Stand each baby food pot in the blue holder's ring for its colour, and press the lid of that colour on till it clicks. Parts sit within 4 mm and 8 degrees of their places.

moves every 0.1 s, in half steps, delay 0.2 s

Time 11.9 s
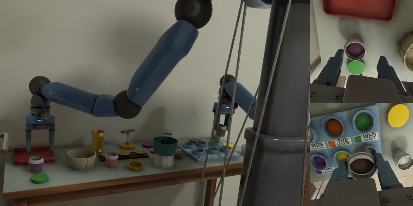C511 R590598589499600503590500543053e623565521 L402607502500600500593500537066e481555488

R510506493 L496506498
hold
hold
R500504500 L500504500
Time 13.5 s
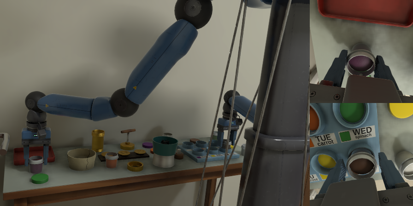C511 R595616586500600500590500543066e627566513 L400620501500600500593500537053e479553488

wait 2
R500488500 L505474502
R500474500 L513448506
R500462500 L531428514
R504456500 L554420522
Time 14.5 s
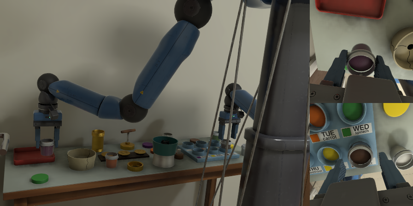C511 R597607586500600501590500543066e627566514 L411602506499600500593501537052e488558488

R551500503 L597474544506500511500
R551500503 L597478544506500511500
R551500503 L597482544507502508500
R549504504 L598486544508502506500
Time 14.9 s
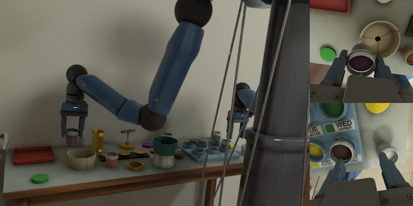C511 R607606587500600500590500543066e629567512 L431594515493600502593506537052e505564488

R544508505 L600490545507500503500
R539512502 L600494545506500501500
R526516501 L602496546505500498500
R513516499 L602496546506500496500
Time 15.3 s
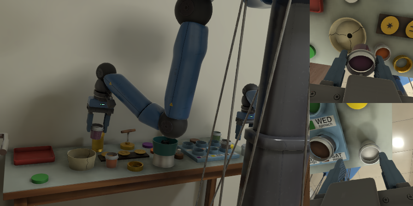C511 R618607588500600500590500543066e631567511 L453591524487599507592509537052e522567483

R506508501 L603498544507502494500
R502502501 L603500544505502494500
L603502544503500493500
L603502544503500493500
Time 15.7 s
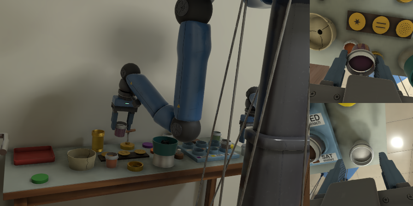C511 R622610588500600500590500543066e631567510 L475590534489599511593506537052e531567476

L603500544503500493500
L605500545503502493500
L605502545504502491500
L603502544504500491500
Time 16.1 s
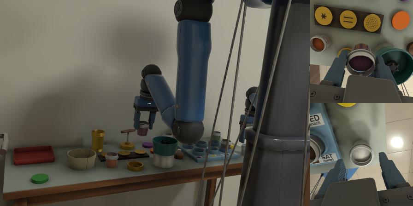C511 R622610588500600500590500543066e631567510 L497590544493599513593502537052e531567471

L603500544501500492500
L604500547501502492500
L605502545501502492500
L605502545499500493500
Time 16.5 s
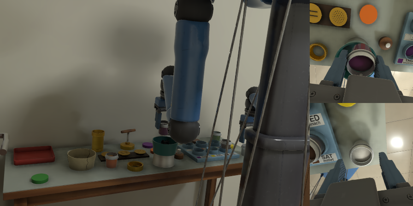C511 R622610588500600500590500543066e631567510 L520590553498599515593497537052e528567473

L603506544496500494500
L602512542495500496500
L593524537490500498500
L581532530485500500500
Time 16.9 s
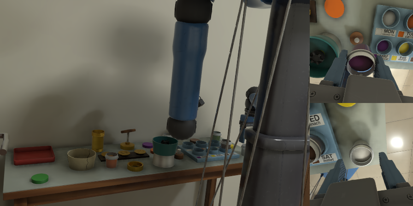C511 R622610588500600500590500543066e631567510 L542591562502599514593493536052e528567484

L553538519484500502500
L527538508485500504500
L510524502
hold
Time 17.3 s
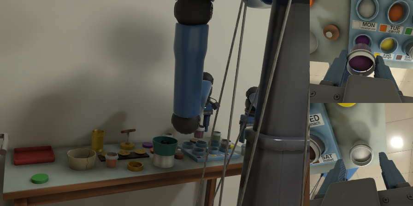C511 R622610588500600500590500543066e631567510 L558597569501600504593497537052e533566495

hold
hold
R500522500 L502528501
R500544500 L502556501
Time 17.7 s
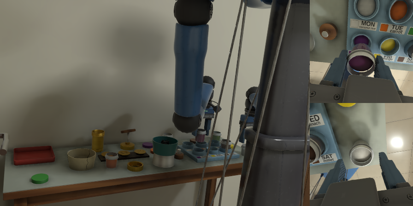C511 R622610588500600500590500543066e631567510 L560600569500600500593500537052e533565497

R500546500 L501560498497500501500
R500534500500500500482 L499548497
R500522500 L500536500
R501512498 L500524500503500499513
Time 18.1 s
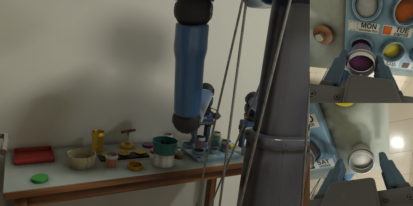C511 R622617588500600500590500543066e631567509 L560610569500600499593500537052e533566496

L500514500
hold
L500502500
hold
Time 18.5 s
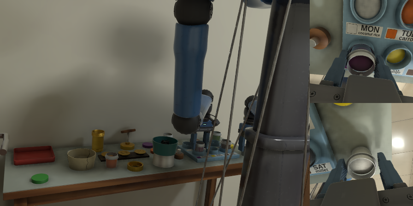C511 R622620588500600500590500543053e632567509 L560616569500600500593500537052e532566494

R500500500500500500494
hold
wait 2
R500482500 L500474500
R498464499 L498448499
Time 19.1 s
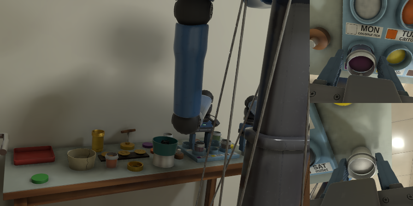C511 R622620588500600500590500543053e632567509 L560616569500600500593500537065e532566494

R493446501 L491426496503500499500
R487434501 L476418489505500498500
R471434500 L447438476507500499500
R456444500 L420470464507500499500
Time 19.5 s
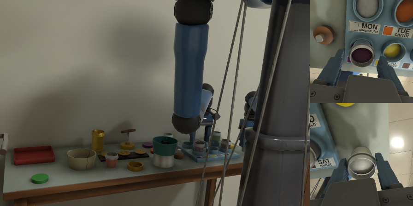C511 R621614588500600500590500543053e631567509 L559606569500600501593499537065e532566495

R445458501502500501500 L407490458504500500500
R435470503505500502500 L403498456
R430482504 L404500455501500503500
R429490503 L404500455500500504500
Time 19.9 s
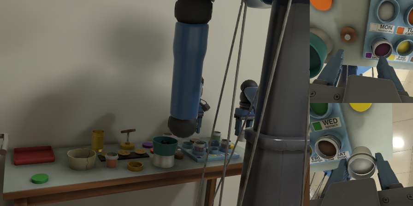C511 R612601588500600501590499543053e630567513 L544597562502600506593496537065e528567485

R428496500 L404500455
R429500501499500502500 L404502455498500504500
R429500501497500501500 L404502455498500505500
R428498500496500500500 L404502455
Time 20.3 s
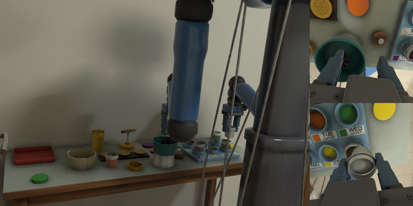C511 R597599589500600503590499543053e626566517 L523597552501600507593497537065e527567474

R428498500 L402500454498500504500
R429500501498500499500 L402502454498500504500
R429500501 L404504455496500505500
R427498502 L404508455
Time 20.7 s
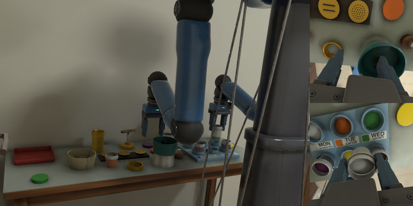C511 R581599589500600501590500543053e620564523 L502597542499600506593499536065e531567470

R427498502 L404514455496500500500
R429498501 L406520455494500499500
R434500501 L415530460494498499500
R440500502 L431540464495498498500
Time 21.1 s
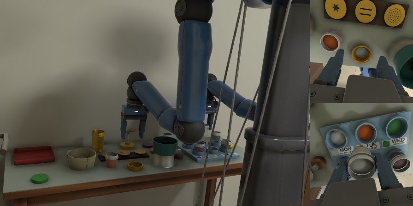C511 R565599589500600500590500543053e612561528 L482599532498600504593500536065e532567474

R453504501 L456544476496500498500
R471508500 L479540488
R487506499 L493524497
hold
